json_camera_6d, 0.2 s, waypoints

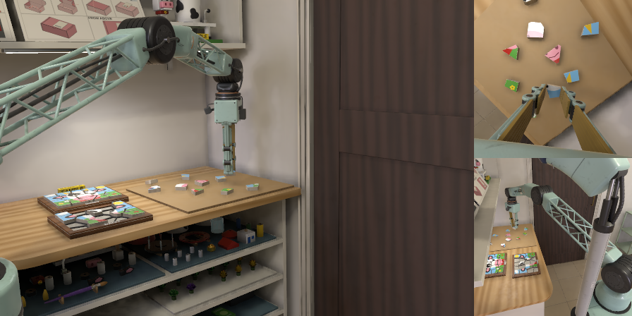R -26 29 1752, 2 98 19, 14 -19 97, 40. Base. Camera 425, -3 -98 -18
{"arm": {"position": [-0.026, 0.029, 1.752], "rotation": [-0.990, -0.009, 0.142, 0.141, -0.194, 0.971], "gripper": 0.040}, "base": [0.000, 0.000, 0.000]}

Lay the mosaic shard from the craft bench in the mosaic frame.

{"arm": {"position": [-0.033, 0.034, 1.714], "rotation": [-0.999, 0.036, -0.022, -0.028, -0.185, 0.982], "gripper": 0.030}, "base": [0.000, 0.000, 0.000]}
